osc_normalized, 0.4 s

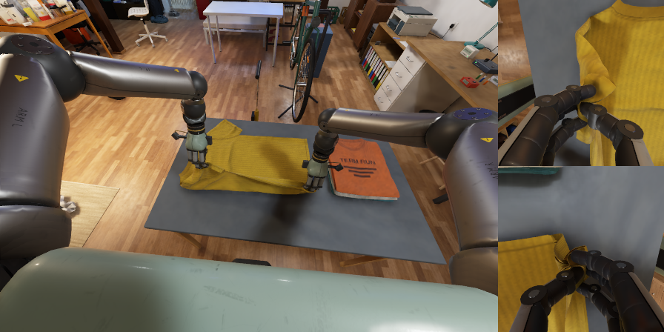R 504 -229 71, -30 0 -95, -95 0 30, 0, tips 0 -6 144, 23 -3 143, 0 12 148, -23 -3 145. L 513 236 171, -29 4 -95, 95 -12 -30, 0, tips 0 7 143, 23 8 143, 0 -11 148, -23 4 144. Base. Head 5 55. Camera 128 7 733, 57 5 -82, 9 -100 0

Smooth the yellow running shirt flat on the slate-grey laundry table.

[0.104, 0.000, -0.027, -0.003, 0.092, 0.000, 1.00, 0.000, 0.000, 0.000, 0.000, 0.000, 0.000, 0.000, 0.000, 0.000, 0.000, 0.000, 0.000, 0.310, 0.004, -0.123, 0.017, 0.094, -0.231, 1.00, 0.000, 0.000, 0.000, 0.000, 0.000, 0.000, 0.000, 0.000, 0.000, 0.000, 0.000, 0.000, 0.000, 0.000, 0.000, 0.000, 0.000]
